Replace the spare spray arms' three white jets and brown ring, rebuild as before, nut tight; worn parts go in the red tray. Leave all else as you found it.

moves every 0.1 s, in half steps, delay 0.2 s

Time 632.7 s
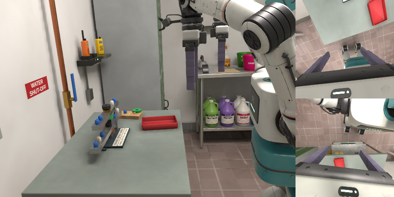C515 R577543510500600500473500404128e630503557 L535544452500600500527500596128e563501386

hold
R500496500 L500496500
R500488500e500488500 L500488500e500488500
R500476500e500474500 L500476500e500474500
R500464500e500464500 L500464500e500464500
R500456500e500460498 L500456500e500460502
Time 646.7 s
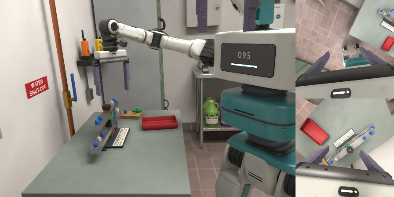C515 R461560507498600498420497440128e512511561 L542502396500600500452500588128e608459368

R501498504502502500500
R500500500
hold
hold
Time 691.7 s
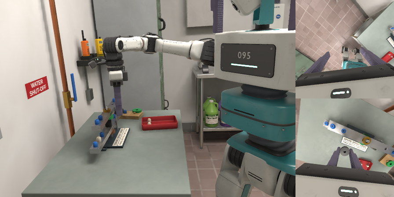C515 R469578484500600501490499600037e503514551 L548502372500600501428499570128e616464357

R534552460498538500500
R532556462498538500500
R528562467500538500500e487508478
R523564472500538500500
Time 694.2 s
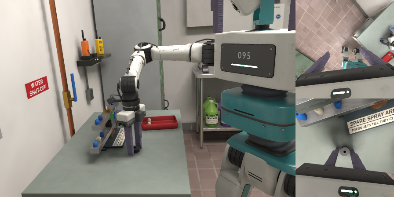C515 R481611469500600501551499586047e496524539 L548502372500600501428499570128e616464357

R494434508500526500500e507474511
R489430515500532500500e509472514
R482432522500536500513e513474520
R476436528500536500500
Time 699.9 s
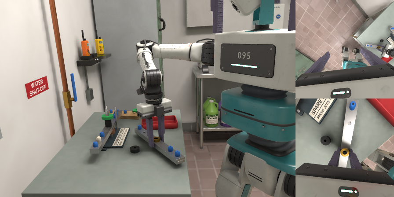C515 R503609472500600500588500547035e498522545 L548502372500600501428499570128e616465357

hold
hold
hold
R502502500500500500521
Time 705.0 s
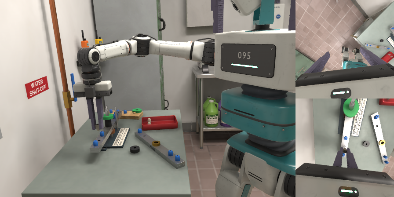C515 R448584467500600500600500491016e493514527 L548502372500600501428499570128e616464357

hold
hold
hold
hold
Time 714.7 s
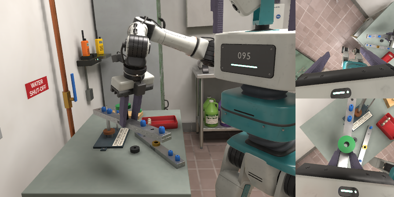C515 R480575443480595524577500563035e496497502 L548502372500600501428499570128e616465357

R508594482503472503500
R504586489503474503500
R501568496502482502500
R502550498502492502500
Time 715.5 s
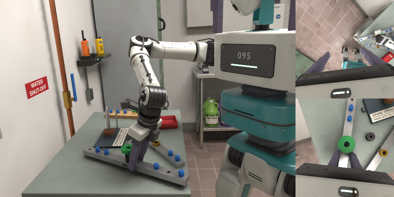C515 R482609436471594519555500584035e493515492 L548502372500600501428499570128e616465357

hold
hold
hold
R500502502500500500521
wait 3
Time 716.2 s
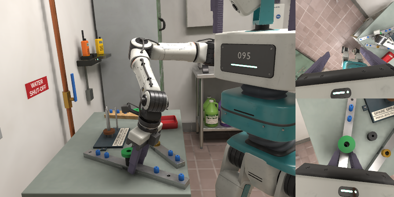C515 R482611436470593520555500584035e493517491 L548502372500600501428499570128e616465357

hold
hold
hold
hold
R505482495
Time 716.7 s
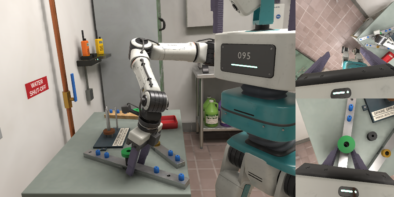C515 R482611437471593520555500584056e493517491 L548502372500600501428499570128e616465357

R512462491
R522436487500502500500e507460496
R524420487500504498500e510452498
R512424506498514498500e505458515
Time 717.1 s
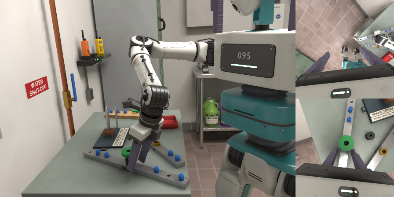C515 R484606435471594520555500583056e493515491 L548502372500600501428499570128e616465357

R493440534497524497517
R475458563497532497500
R461474581497536497500
R454488588497538497500
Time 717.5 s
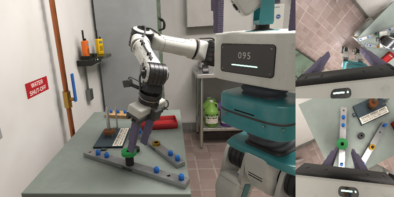C515 R485590439475594521565501576056e494506495 L548502372500600501428499570128e616465357

R452496589500538498500e498502572
R452502589502536498500e502500565
R452504587500536498500e504506565
R452506587502538500500e505512558
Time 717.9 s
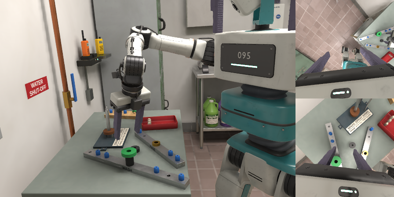C515 R475588459483595526584500554073e492506512 L548502372500600501428499570128e616464357

R452510587502538500500e507510550
R454514586504536499500
R454516586504536501500
R454520586504536501500
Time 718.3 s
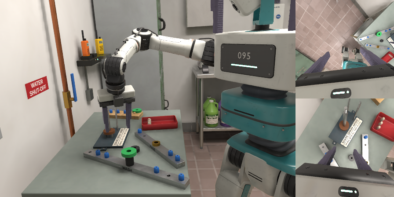C515 R464590478493595529596499528073e494508525 L548502372500600501428499570128e616465357

R456524586504536501500
R464532576507532503500
R473542561507526503500e500516508
R486542540502516502500
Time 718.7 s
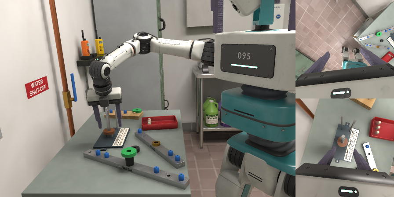C515 R454595497502594533600498500073e495512534 L548502372500600501428499570128e616465357

R497536521
R500524508
R501512504
hold
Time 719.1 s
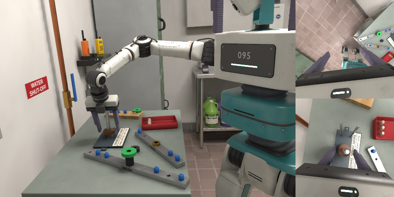C515 R452603505505594535599499490073e495516535 L548502372500600501428499570128e616464357

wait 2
R500500500500500500460
R500500500500500500460
R500500500500500500460
hold
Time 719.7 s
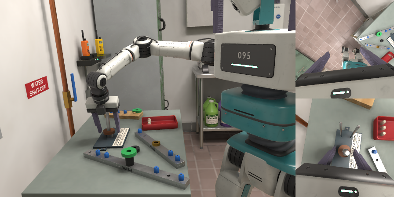C515 R452604505504594535600499490073e495516536 L548502372500600501428499570128e616464357

R502500500500500500460
R502500500500500500490
R502500500500500500490
R502500500500500500490
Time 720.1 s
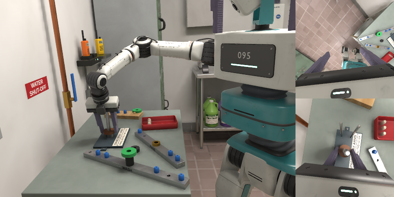C515 R452604505503594535600500490051e495516536 L548502372500600501428499570128e616464357

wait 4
R502484500
R502462500
R502438500
R502420500e507466505
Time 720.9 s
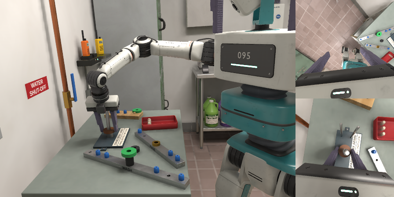C515 R452602505503594535600500490051e495516536 L548502372500600501428499570128e616464357

R502410500
R502406500
R502410500
R507416503
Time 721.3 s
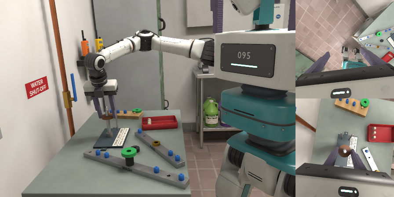C515 R452584505503594534600500490051e497510538 L548502372500600501428499570128e616464357

R529440512502504500500
R553468525502508500500e524490542
R574494537500510500500e532502560
R587512542500510498500e536516568
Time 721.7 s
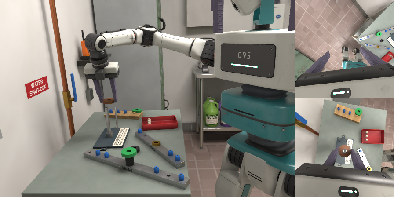C515 R456569507504594535599500489051e500505541 L548502372500600501428499570128e616464357

R590524543500512498500
R589530542500512498500
R589536542500512498500
R587540542500512498500
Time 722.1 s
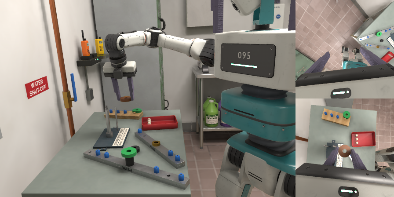C515 R475572516506594534598501481051e508508556 L548502372500600501428499570128e616464357

R585544540500512498500
R582548539502512498500
R580554537502510498500
R577560534500510498500
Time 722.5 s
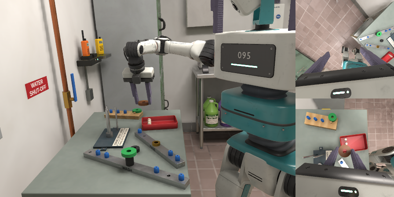C515 R494581525509594533596501472051e518519569 L548502372500600501428499570128e616464357

R571566533500512498500
R562570529500512498500e556526529
R544570521500508500500e539506518
R525566513502506500500
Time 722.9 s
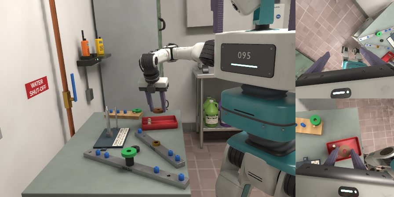C515 R511595532513594532593500464051e531530578 L548502372500600501428499570128e616464357

R509554504
R502540500
R500524500
R500510500
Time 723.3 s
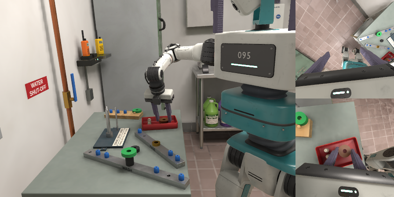C515 R515608535514593533592500461051e536530580 L548502372500600501428499570128e616464357

hold
R500500500
hold
hold
R500500500500500500510
R500500500500500500509
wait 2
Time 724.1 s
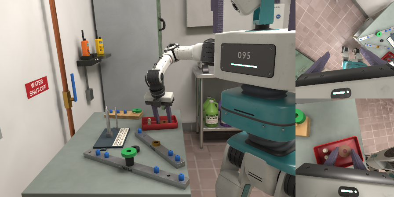C515 R515610535514593533592500461051e535530580 L548502372500600501428499570128e616464357

hold
hold
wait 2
R497486495
R493466489
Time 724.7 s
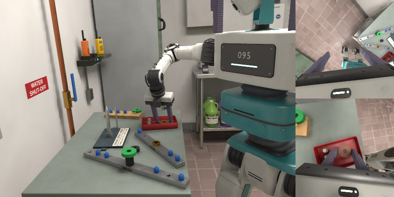C515 R515610535514593533592500461060e535530580 L548502372500600501428499570128e616464357

R487444487
R479428490
R464428512
R449440538500496500508
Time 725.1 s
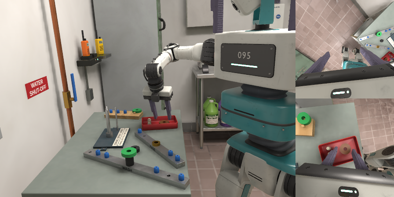C515 R513601533514594532592500461060e534529579 L548502372500600501428499570128e616464357

R439460559500490500500
R438478571500486500500
R440492579500482500500
R441502583502482500500
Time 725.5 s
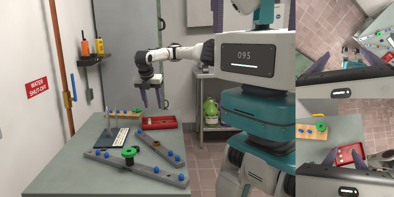C515 R502590542512594532594499466068e536530581 L548502372500600501428499570128e616464357

R441510583502482502500
R443516583502482502500
R448520579502482502500
R455526574502482502500
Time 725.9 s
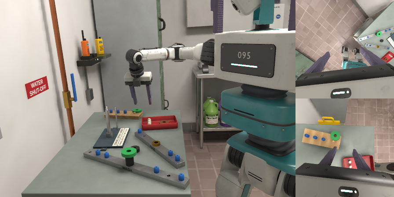C515 R489590559509594533598499478068e542531583 L548502372500600501428499570128e616464357

R469526554502486502500
R483524535500492502500
R492520518500496502500
R498514509
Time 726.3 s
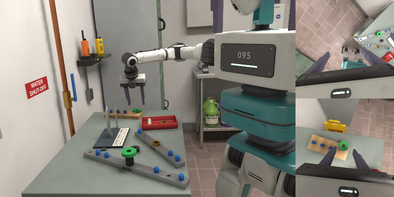C515 R481595573505594535599499489068e544530583 L548502372500600501428499570128e616464357

R499510504
hold
R500502502
hold
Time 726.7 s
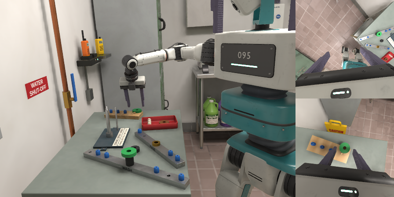C515 R480598575504594535600499490068e545530584 L548502372500600501428499570128e616464357

hold
hold
R501516506
R501530512
R501534514
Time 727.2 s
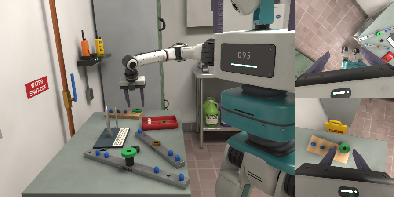C515 R480599575504594535600499490068e545530584 L548502372500600501428499570128e616464357

R501532512e504504501
R502522508e504506501
R501510504500500502500
hold
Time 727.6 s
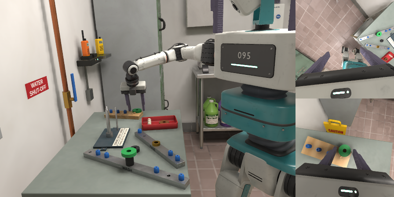C515 R480606578504594535599499490068e546530584 L548502372500600501428499570128e616465357

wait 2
R500500500500500500460
R500500500500500500460
R500500500500500500460
hold
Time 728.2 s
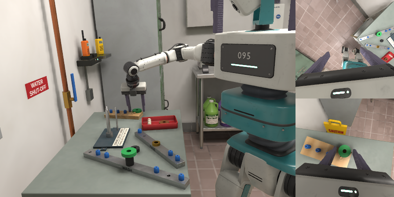C515 R481607578503594535600500490068e546530584 L548502372500600501428499570128e616465357

R500500500500500500460
R500500500500500500490
R500500500500500500490
R500500500500500500490
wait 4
R500484500
R497464497
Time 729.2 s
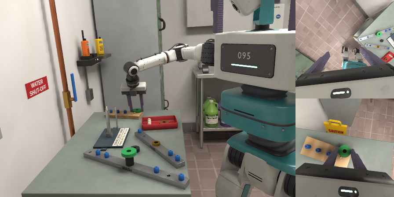C515 R481607578503594535600500490051e546530584 L548502372500600501428499570128e616465357

R492444483
R486430466
R480428447
R475436432
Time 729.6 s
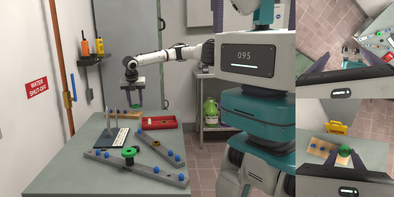C515 R479597576503594535600500490051e546530584 L548502372500600501428499570128e616465357

R470444423
R468450419
R467456417
R467460415
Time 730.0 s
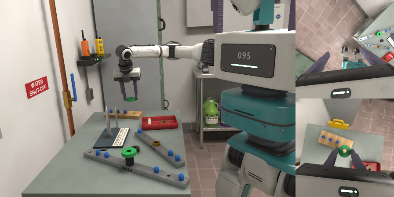C515 R474583561503594535600500490051e535528580 L548502372500600501428500570128e616465357

R466464413
R466468411e434472445
R464472412e437466440
R464472412e440470435
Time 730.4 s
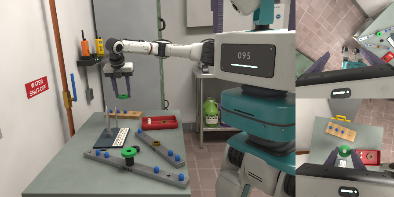C515 R466575542504594535599500490051e520523570 L548502372500600501428500570128e616465357

R465476409e443478431
R465482409e451466427
R466488411e458452423
R468494419e467456427
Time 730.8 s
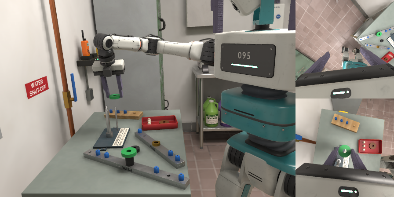C515 R458569522504593535599499490051e506517556 L548502372500600501428500570128e616464357

R476504440e478476446
R484514465e486492466
R493512485
hold
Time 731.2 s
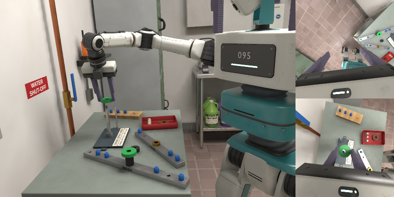C515 R452569506504593536599500490051e498509540 L548502372500600501428499570128e616464357

hold
hold
R500510500
R500522500
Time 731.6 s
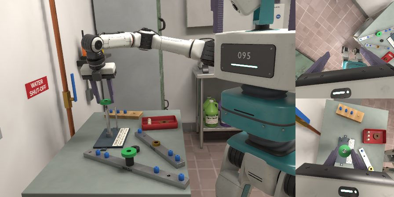C515 R452570505504594535600500490051e498508539 L548502372500600501428499570128e616464357

R500530502
R500532502
R500532500
R500532500
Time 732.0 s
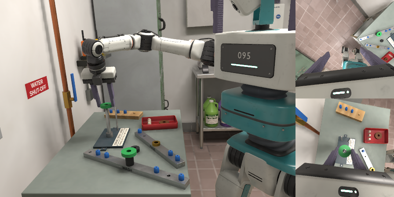C515 R452575505504594535599500490051e497510539 L548502372500600501428499570128e616465357

R500538500
R500548500
R500562500
R500572500e495520495
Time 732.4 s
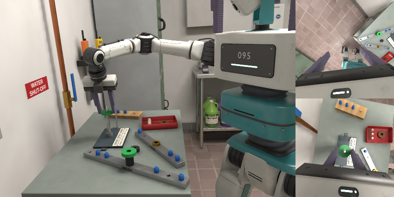C515 R452583505504594535599500490051e497513539 L548502372500600501428499570128e616464357

R500570500e494518493
R500562500
R500546500
R500530500
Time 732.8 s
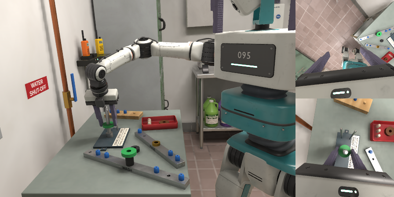C515 R452598505504593535600500490051e496518538 L548502372500600501428499570128e616464357

R500516500
R500508500
hold
hold
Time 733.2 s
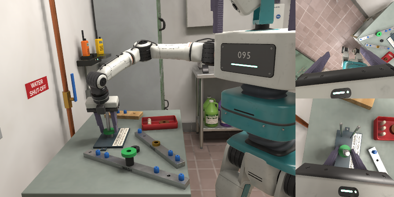C515 R452604505504594535599500490051e495521538 L548502372500600501428499570128e616464357

R500502500500500500515
hold
hold
hold
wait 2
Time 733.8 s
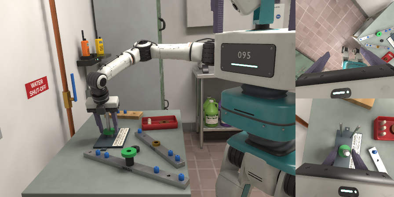C515 R452604505504594535599500490066e495521538 L548502372500600501428499570128e616464357

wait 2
R499482494
R499462486
R498438474
R500422463500498500500
